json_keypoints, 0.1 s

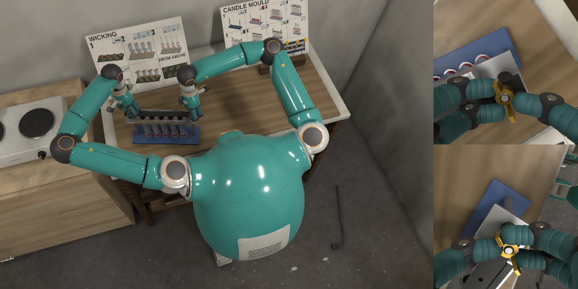R 342 109 1047, 1 1 -100, -95 -31 -1, 3, tips 0 -11 129, 12 4 129, -12 14 129. L 415 349 1051, 1 0 -100, 70 71 0, 8, tips 0 14 130, 12 -14 132, -12 -7 131. Base. Camera -417 200 2193, 46 -11 -88, -27 -96 -2
{"right": {"points": [341.0, 107.6, 1166.5, 352.9, 112.6, 1046.7, 331.1, 105.5, 1046.4], "thumb": [0.0, -11.0, 129.1], "index": [11.5, 4.1, 128.6], "middle": [-11.5, 14.1, 128.9]}, "left": {"points": [414.6, 349.3, 1171.2, 425.3, 358.7, 1051.2, 405.5, 338.8, 1051.2], "thumb": [0.0, 14.3, 130.3], "index": [11.5, -14.5, 132.2], "middle": [-11.5, -7.3, 131.2]}, "base": [0.0, 0.0, 0.000]}

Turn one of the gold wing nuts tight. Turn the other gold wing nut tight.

{"right": {"points": [340.5, 110.3, 1166.3, 351.0, 115.1, 1046.4, 332.0, 108.8, 1046.2], "thumb": [0.0, 3.8, 118.7], "index": [11.5, -3.9, 122.6], "middle": [-11.5, -3.8, 117.8]}, "left": {"points": [415.2, 349.5, 1170.0, 425.6, 352.7, 1050.1, 406.5, 346.6, 1049.9], "thumb": [0.0, 0.5, 120.7], "index": [11.5, 1.3, 123.1], "middle": [-11.5, 1.7, 124.5]}, "base": [-0.1, -0.2, 0.000]}
